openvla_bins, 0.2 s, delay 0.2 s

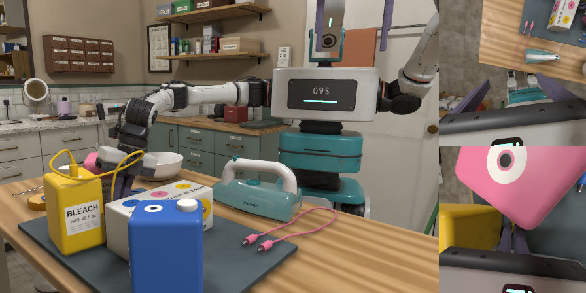R -252 172 758, -27 96 5, 73 17 66, 7. L 304 -234 756, -1 98 21, -93 -8 35, 128. Base. Camera 1224, 1 -98 -21

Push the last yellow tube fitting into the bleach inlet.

140 121 129 134 165 122 0 128 128 128 128 128 128 255 128 128 128
